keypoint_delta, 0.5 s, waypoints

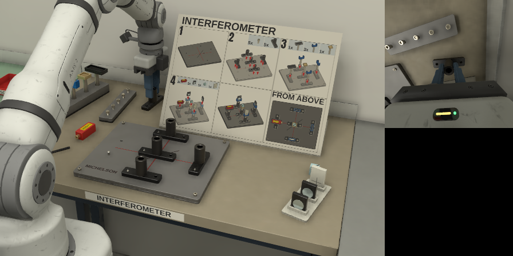R -105 630 1296, 0 100 0, 46 0 89, 23. Base. Camera 670, 1 50 87, 100 -1 0

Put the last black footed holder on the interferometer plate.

R501473500504499509495499491 B500500500
